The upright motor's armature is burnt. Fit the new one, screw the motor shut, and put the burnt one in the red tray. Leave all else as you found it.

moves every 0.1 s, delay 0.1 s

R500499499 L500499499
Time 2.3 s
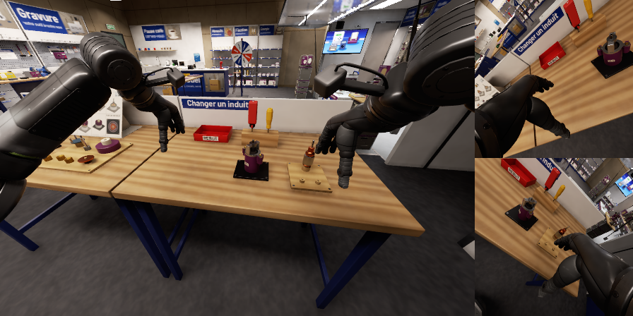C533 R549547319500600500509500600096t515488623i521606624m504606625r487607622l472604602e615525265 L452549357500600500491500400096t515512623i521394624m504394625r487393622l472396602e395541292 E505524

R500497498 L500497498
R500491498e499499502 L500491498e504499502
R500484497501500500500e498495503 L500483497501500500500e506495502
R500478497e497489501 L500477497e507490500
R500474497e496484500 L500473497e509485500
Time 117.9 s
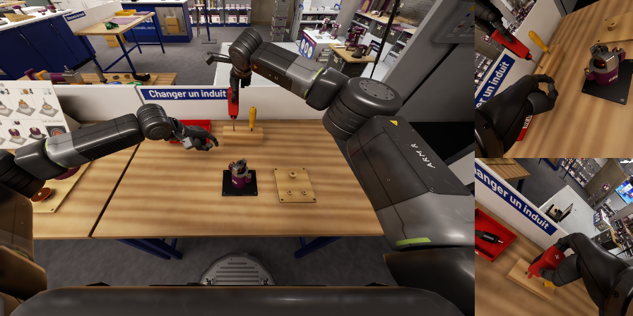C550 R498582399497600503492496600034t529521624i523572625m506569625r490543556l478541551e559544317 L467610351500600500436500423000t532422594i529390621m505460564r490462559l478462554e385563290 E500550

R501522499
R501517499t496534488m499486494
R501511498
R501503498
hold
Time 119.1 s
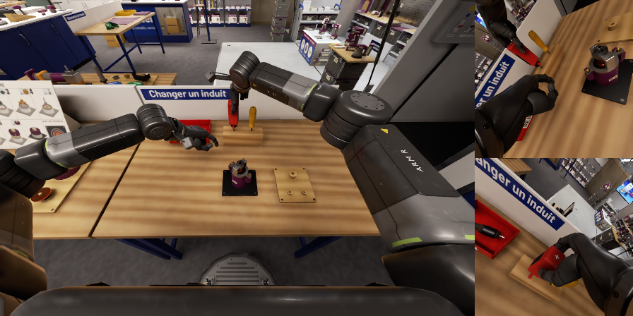C550 R498593399496600503492496600039t529518624i523573625m505571625r490543556l478541551e560549318 L467610351500600500436500423000t532422594i529390621m505460564r490462559l478462554e385563290 E500550

Rt497494500i500506500m500506500r500499501l500499501
Rt492490500i500511500m501511500r500500503l500499504
Rt490489500i501511500m501513500r500499504l500499503
Rt491493500i501506500r500499503l501499506
Rt494497500r500497504
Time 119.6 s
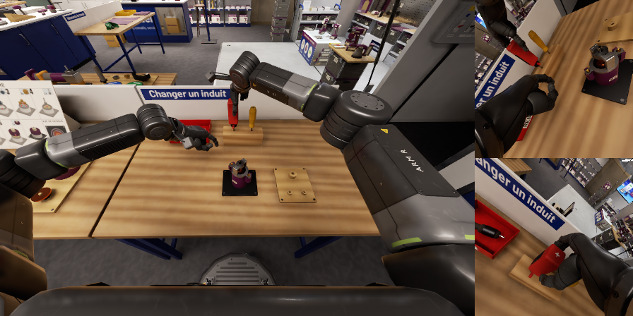C550 R498593399496600503492496600061t521508624i523585625m506584625r490542560l478540554e560549318 L467610351500600500436500423000t532422594i529390621m505460564r490462559l478462554e385563290 E500550

Rr500498504l501499504
Rt498500501r500499505
Rr500500502
Rt499501500r500500502
hold
hold
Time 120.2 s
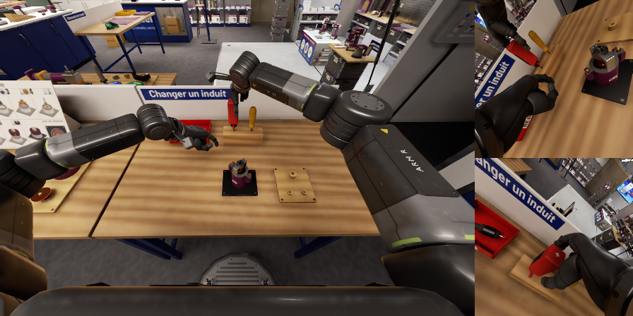C550 R498593399496600503492496600063t515508624i524586625m506586625r490540566l479539559e560549318 L467610351500600500436500423000t532422594i529390621m505460564r490462559l478462554e385563290 E500550

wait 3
R502497498 L500498498
R502489498 L495492496
R501478499 L488483492
R501465499 L478473487
R501457496 L470466483
R507458487 L467462482
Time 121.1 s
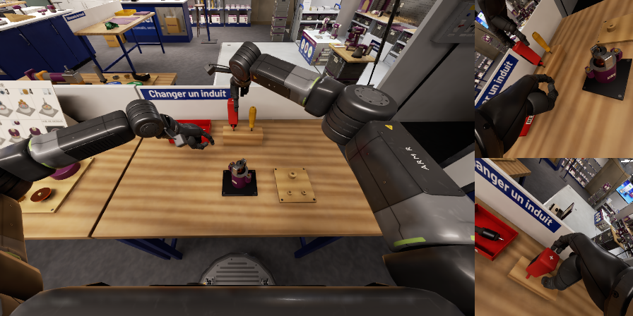C550 R498586399496600503492496600063t515508624i524586625m506586625r490540566l479539559e559545317 L462605348500600500436500423000t532422594i529390621m505460564r490462559l478462554e381561286 E500550

R514463476e523485497 L469463482
R522471467e536491495 L476470486
R524478463 L485479490
R521485468 L493488495
R514491477
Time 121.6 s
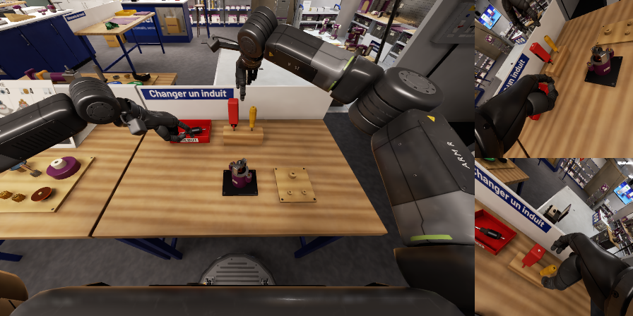C550 R505569388496600504492496600064t515508624i524586625m506586625r490540566l479539559e572538316 L448589341500600501436501423000t532422594i529390621m505460564r490462559l478462554e372554275 E500550

R506495488
hold
R501499498
hold
hold
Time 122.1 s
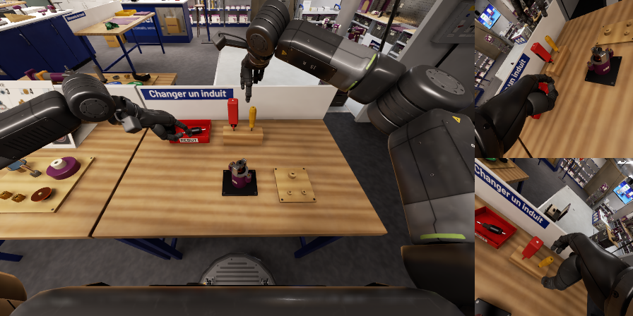C550 R508567382496600503492496600064t515508624i524586625m506586625r490540566l479539559e578537314 L447588341500600500436500423000t532422594i529390621m505460564r490462559l478462554e372554274 E500550

hold
hold
L502499499
hold
hold
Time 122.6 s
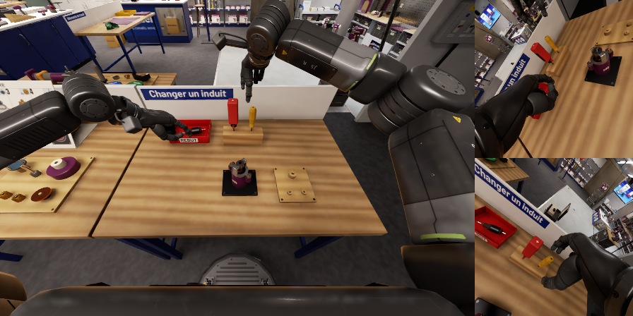C550 R508566382496600503492496600064t515508624i524586625m506586625r490540566l479539559e578537314 L448588341500600500436500423000t532422594i529390621m505460564r490462559l478462554e372554274 E500550

hold
hold
hold
hold
hold
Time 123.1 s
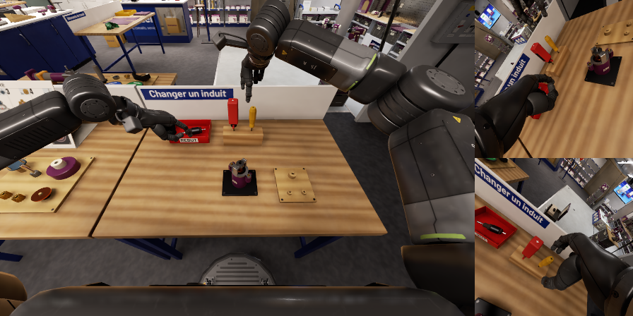C550 R508567382496600503492496600064t515508624i524586625m506586625r490540566l479539559e578537314 L448588341500600500436500423000t532422594i529390621m505460564r490462559l478462554e372554274 E500550

done
